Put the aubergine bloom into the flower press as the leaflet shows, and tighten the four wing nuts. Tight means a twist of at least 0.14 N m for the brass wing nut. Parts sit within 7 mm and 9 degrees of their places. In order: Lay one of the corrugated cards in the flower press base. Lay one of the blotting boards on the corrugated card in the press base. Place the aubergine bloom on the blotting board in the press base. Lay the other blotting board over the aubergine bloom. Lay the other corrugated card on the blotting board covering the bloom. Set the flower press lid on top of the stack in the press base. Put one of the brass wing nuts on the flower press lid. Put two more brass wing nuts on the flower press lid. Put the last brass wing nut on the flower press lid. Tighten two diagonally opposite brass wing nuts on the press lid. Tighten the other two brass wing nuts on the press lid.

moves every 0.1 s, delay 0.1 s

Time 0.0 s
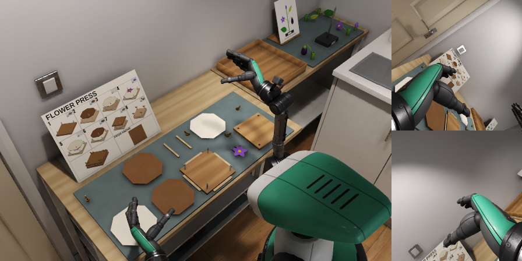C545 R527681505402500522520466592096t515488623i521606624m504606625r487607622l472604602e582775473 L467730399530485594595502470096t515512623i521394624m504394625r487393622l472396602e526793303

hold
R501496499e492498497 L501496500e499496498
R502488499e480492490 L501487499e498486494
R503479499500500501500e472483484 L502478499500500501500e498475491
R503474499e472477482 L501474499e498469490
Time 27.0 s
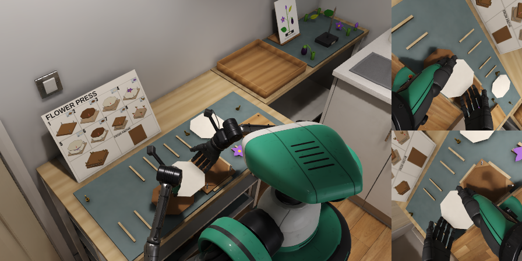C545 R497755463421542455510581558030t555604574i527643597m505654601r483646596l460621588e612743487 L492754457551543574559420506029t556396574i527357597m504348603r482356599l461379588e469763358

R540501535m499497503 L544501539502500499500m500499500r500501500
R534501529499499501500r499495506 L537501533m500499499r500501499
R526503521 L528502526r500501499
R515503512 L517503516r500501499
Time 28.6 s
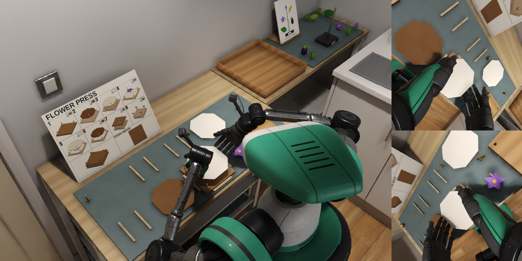C545 R516757480421542455510581558029t555604574i527643597m504653603r482643599l461621587e635732484 L511756474551543574560420505030t556396574i527357597m504344600r482353595l460379588e476763375

R499505496m500500499r500499500 L501506500501501499500m500502500
R499508496m500500499 L501509500m500500498r500501501
R499511497499500500500m500500498r500499502 L501512500501501499500m500499497
R499512497500501499500m500501497 L501513500500501500500m501499496
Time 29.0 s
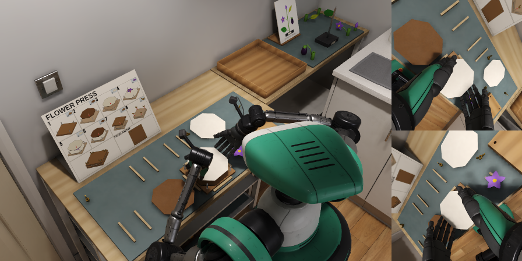C545 R516759479421542455510581558029t555604574i527643597m505653603r482643598l461621587e635733484 L511759474552543574560420505030t556396574i527357597m504345599r482353595l460380588e477764373

R498511497502501498500m499502496 L501511501498501502500m501502503r501502502
R497510497503500497500m499503494r501500500 L501509502497500503500r501502502e498497504
R497509497504500496500m499502495 L501508503496500505500m500503505r501502502
R497507498504500495500m499503494 L501508502496500505500m500501502r500501500
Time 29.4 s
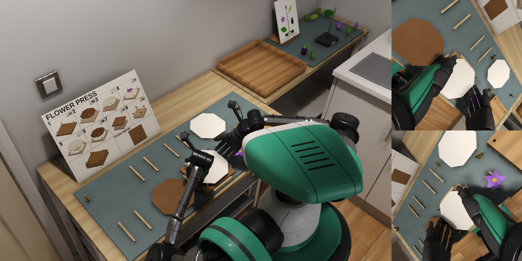C545 R516764479423547457514578561030t555604574i527643597m505655601r483645598l461621587e633736484 L511763474551547572563422507029t556396574i527357597m505346601r482355598l460380588e476764374

R498506498504500495500m500501497r500499501 L501506502496500505500r500500498
R499505499503500496500m500499502r499499501 L501505500497500503500r500499497
R501502500502500498500r499499501 L499503499498500502500r500498496
R503499502501500499500m500497504 L497499498r499497494
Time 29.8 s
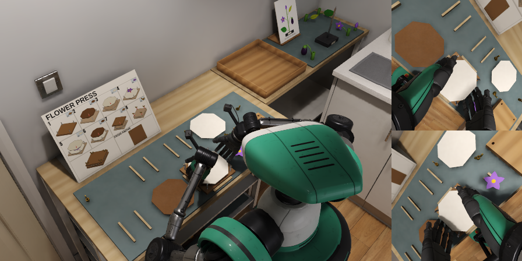C545 R515766478426554460518574565030t555604574i527643597m504656599r483645598l461621587e630738485 L511766475548554569567427511029t556396574i527357597m505347602r483358601l460379588e476763377

R504496503 L496495497r499497495
R505490504499499501500r500501499 L496490496501500499500r500497496
R505484504498499502500 L495484496502499498500r500499500
R506479504497499503500 L496479497503499497500
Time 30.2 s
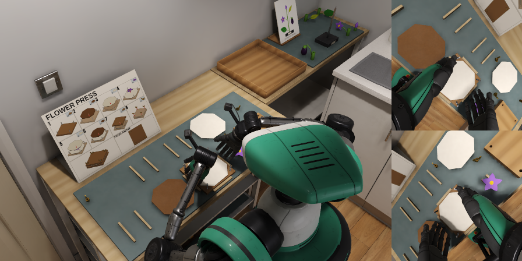C545 R517764479426553459518574565029t555604574i527643597m504653602r482645598l461622587e632735485 L510764473548554570567426511029t556396574i527357597m505347602r482354596l460379588e475762376

R505478504497499503500 L496478498503499497500
R504480503498499503500 L498481498502500497500
R502486502 L499486499
R500492500 L500492499
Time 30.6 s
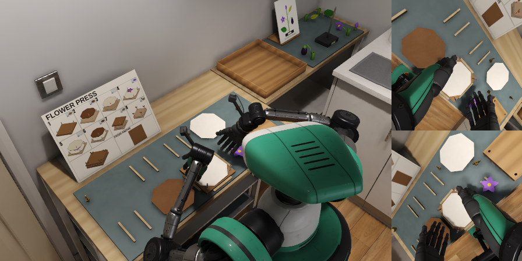C545 R519756481424549457514577563029t555604574i527643597m504653602r482645597l461622587e635731485 L509755472549549572564424509029t556396574i527357597m505347602r482355597l460379588e475761377

hold
R500499500 L500499500
hold
hold
hold
